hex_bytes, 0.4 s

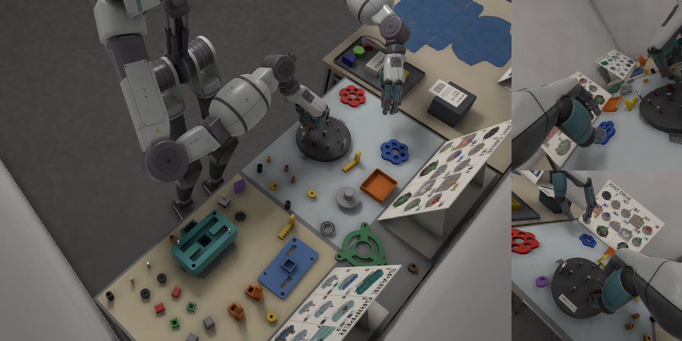R 218 1322 1069, 4 100 -2, 88 -4 -48, 1, tips 22 42 153, 24 73 154, 9 55 82. L 470 1279 1120, -1 88 -48, 1 48 88, 30, tips 21 -33 153, 30 -83 155, 6 -83 155. Base. Camera 2249, 2 83 56, 100 -3 0

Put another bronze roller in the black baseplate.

7FD7FE877800800800FFF800800800800800800800800800800800800800800800BF9800800800800800800800800800800800800
